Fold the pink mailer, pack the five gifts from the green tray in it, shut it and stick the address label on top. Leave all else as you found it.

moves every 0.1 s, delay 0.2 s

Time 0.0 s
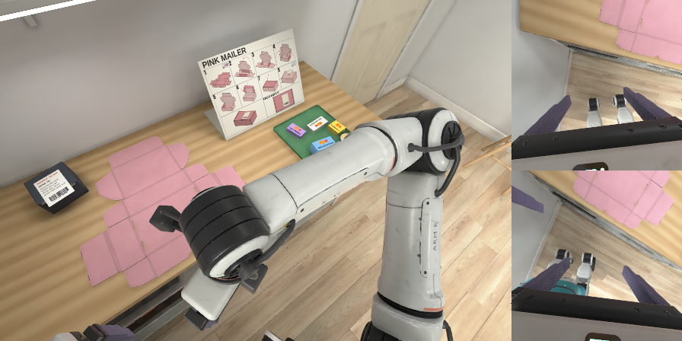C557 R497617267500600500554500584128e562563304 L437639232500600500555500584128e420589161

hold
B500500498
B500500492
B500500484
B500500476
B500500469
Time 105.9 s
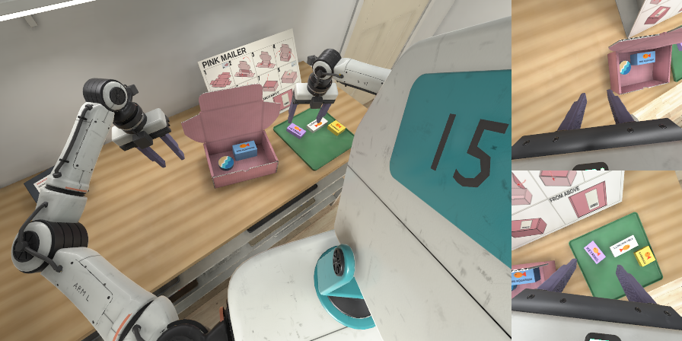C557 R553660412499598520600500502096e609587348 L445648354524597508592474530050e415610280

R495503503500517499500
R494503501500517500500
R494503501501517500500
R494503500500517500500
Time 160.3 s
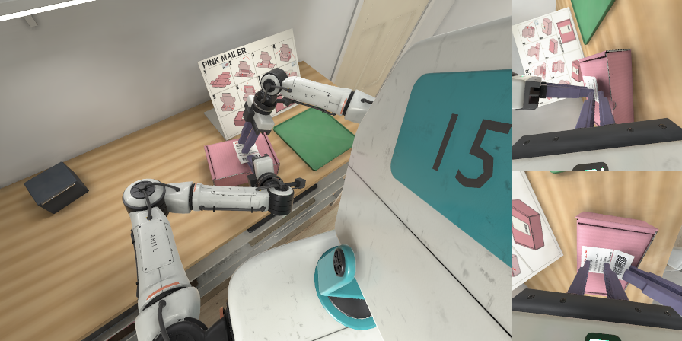C557 R497666382467594490531500405033e583598350 L504663367474553581517585450010e446622307

R501503500 L505498484
R501497500 L503499490
R501491498
R503492489 L501497497
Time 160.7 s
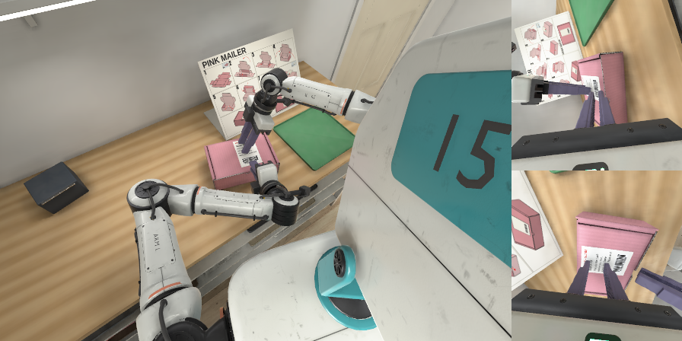C557 R497666382467594490531500405034e583598350 L506661360474553581516585450010e448623308

R506500481 L501494495
R505507487 L502492494
R502510496 L502493494
R500508499
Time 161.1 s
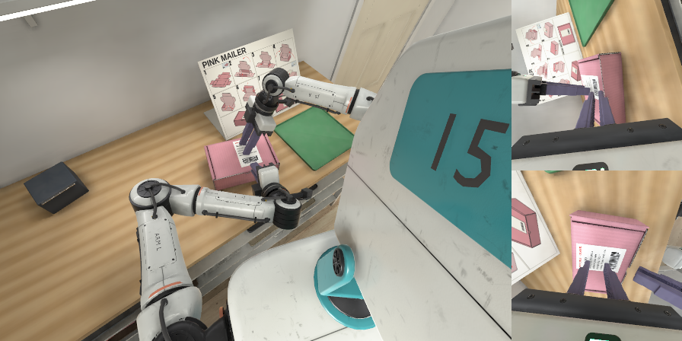C557 R498664378467594490531500405034e587596350 L507660358474553581517585450010e449623309

R500502499 L500499499
R500496499
R500490498
R503492489e507490499
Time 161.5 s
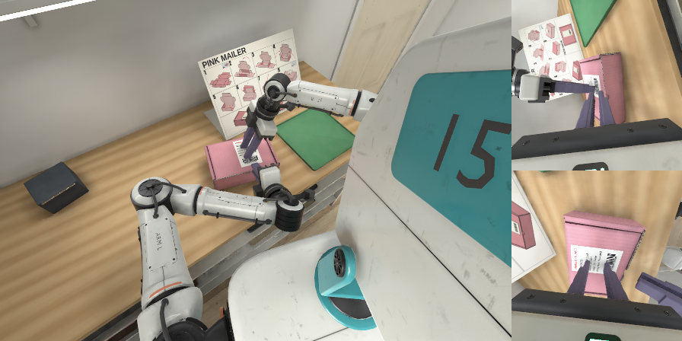C557 R499666377467594490531501405034e588597350 L507658356474553581517585450010e450623309

R506500480 Le500496501
R505508485
R502511494
R500508499
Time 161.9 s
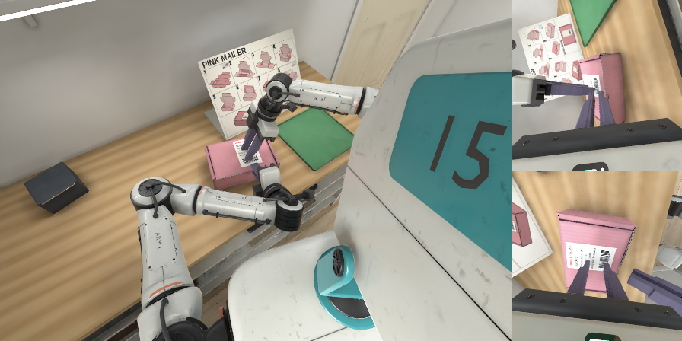C557 R500664373467594490531500405034e591594350 L507658356474553581517585450010e450622309

hold
R500503500
hold
R501500500 L499499500500500500540
R507483501 L494490497500500500540e494492499
R515465503 L488480493500500500540e488476499
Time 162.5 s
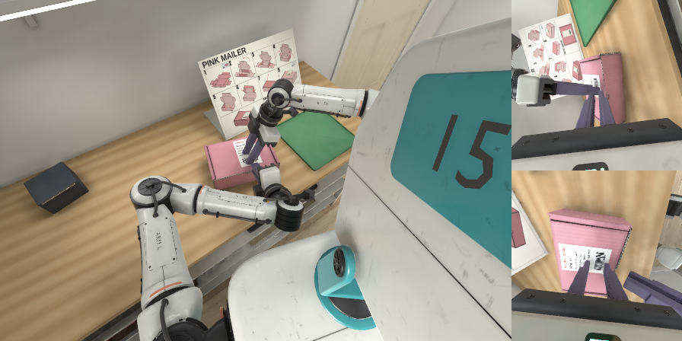C557 R500666371467594490531500405034e592595350 L507658356474553581517585450010e450622309

R528462505 L485475491500500500540e485464498
R540471507 L485476491500500500540e486459497
R545476509 L485476491500500500523e487458493
R545476508 L484476491e488459490
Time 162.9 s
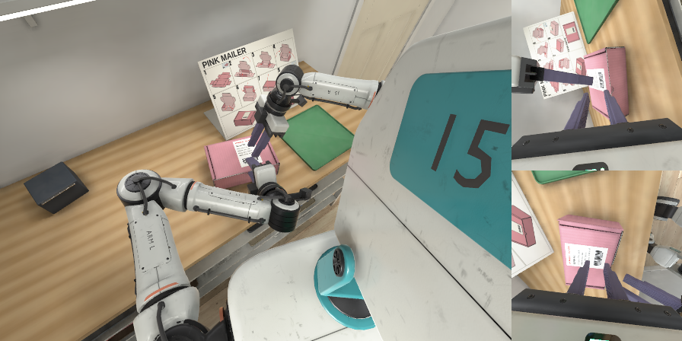C557 R507655372467594490531500405034e599589349 L503651353474553581516585450047e446613309

R545476507 L484476491e488458486
R542477508 L486478492e490462485
R527487505 L492487495e494477490
R508495501 L497495499499499500500
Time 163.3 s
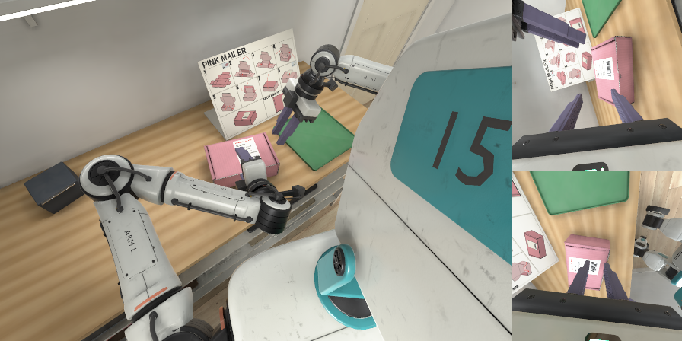C557 R527644376467594490531501405034e615586346 L496640349474552581516585450070e440594304

hold
R499501500
hold
hold
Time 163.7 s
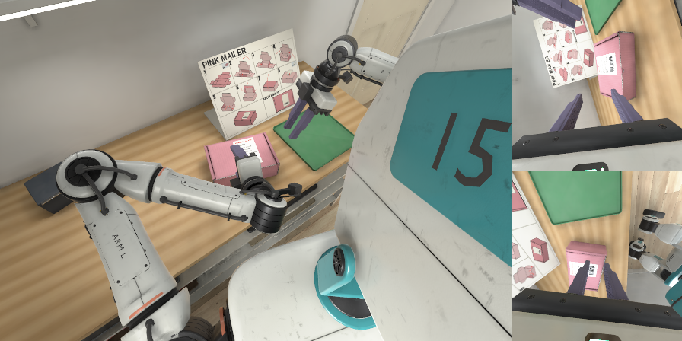C557 R534640378467594489531500405034e619585345 L494637348474553580517585449070e438588301

R500500500
hold
hold
hold
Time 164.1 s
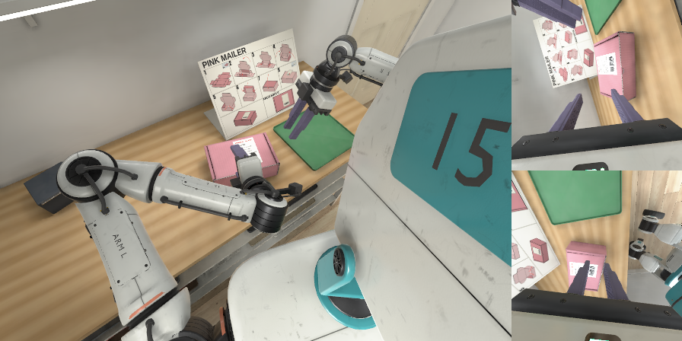C557 R534641378467594489531500405034e619585345 L494637348474553580517585450070e438588301

hold
hold
hold
hold
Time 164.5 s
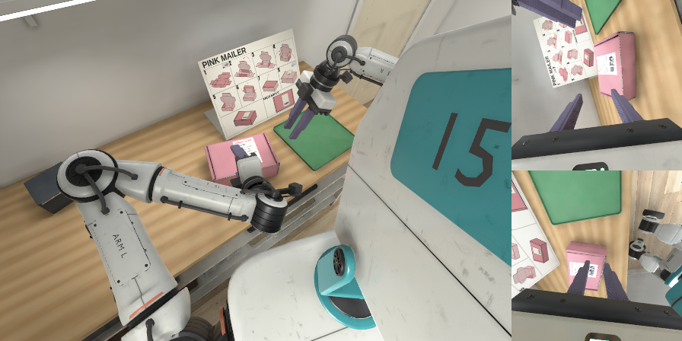C557 R534641378467594489531500405034e619585345 L494637348474553580517585450070e438588301

done
